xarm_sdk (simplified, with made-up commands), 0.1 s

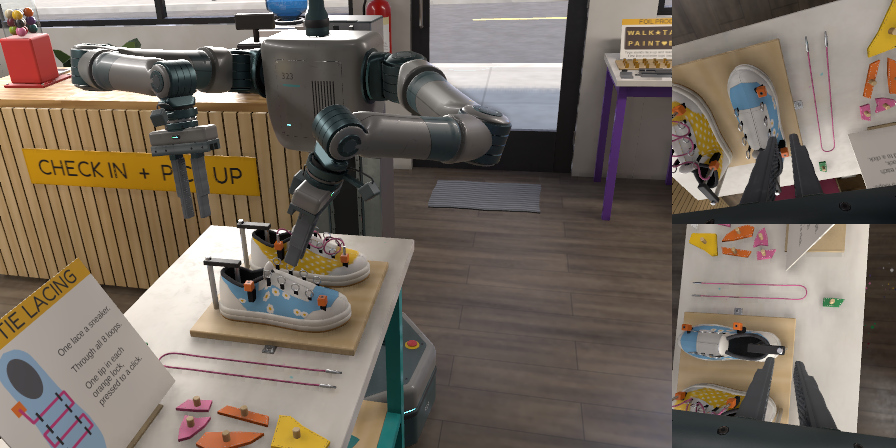R 651 -9 1051, 18 15 -97, 7 -99 -14, 28. L 700 233 1018, 0 -39 -92, 100 5 -3, 17. Base. Camera 1606 741 1574, -82 -38 -43, -40 92 -6
right.set_servo_cartesian([650.8, -9.3, 1051.1, -172.0, -10.6, 2.8])
right.set_gripper_position(184)
left.set_servo_cartesian([700.4, 232.8, 1018.4, -178.4, 23.2, 93.4])
left.set_gripper_position(112)
base.move(0.0, 0.0, 0.0)

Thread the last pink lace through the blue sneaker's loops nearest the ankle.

right.set_servo_cartesian([673.9, 40.7, 1054.9, -166.2, -5.9, 5.0])
left.set_servo_cartesian([739.6, 289.2, 1001.0, -179.0, 12.9, 95.0])
base.move(0.0, -0.1, 0.0)
